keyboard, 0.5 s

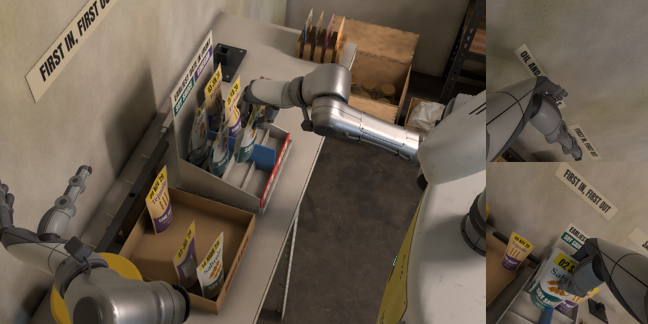R 17 1024 904, -31 94 11, -89 -33 32, 3, tips 16 36 135, 25 56 136, 7 54 136, -11 52 131. L -272 655 471, -9 -2 100, 97 -24 8, 104, tips 9 10 133, 25 -112 135, 7 -113 135, -11 -113 131. Base. Camera 1294, 0 79 61, 100 0 0

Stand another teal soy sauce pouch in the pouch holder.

R> f10 s1 x3
